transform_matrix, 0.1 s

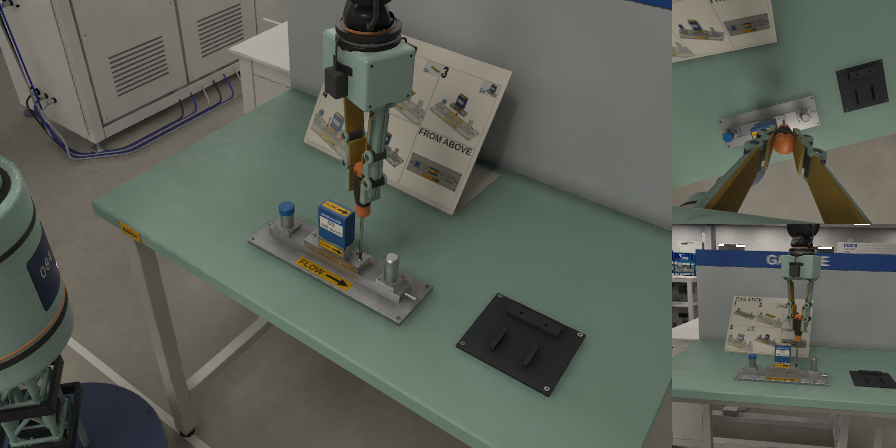R 695 -117 1096, 0 0 -100, 33 -94 0, 30. Camera 499 -928 1692, 14 76 -63, 98 -18 0
matrix: 0.944 0.329 0.001 0.695 0.329 -0.944 0.000 -0.117 0.001 0.001 -1.000 1.096; gripper: 0.030

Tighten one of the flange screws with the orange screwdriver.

matrix: 1.000 -0.005 0.004 0.695 -0.005 -1.000 0.008 -0.117 0.004 -0.008 -1.000 1.092; gripper: 0.000
